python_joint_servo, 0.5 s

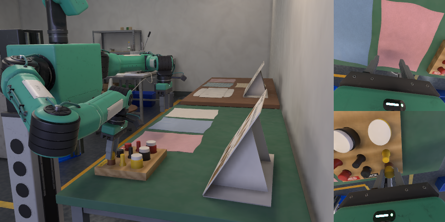R joints 74 41 -89 137 -94 91 -84, 317 -128 865, -20 0 -98, 0 -100 0, 26. L joints 82 76 -80 138 90 -92 61, 381 316 941, 0 -1 -100, -1 -100 1, 59. Torso joints 585. Base. Camera 803 -1066 1250, -28 94 -22, 96 28 -2
right.servo_j([1.294, 0.724, -1.551, 2.396, -1.634, 1.587, -1.469])
right.gripper.move(0.026)
left.servo_j([1.430, 1.323, -1.399, 2.410, 1.573, -1.614, 1.070])
left.gripper.move(0.059)
torso.move(0.585)
base.move(0.000, 0.000, 0.000)

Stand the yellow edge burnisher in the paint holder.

right.servo_j([1.288, 0.724, -1.555, 2.395, -1.643, 1.584, -1.471])
right.gripper.move(0.022)
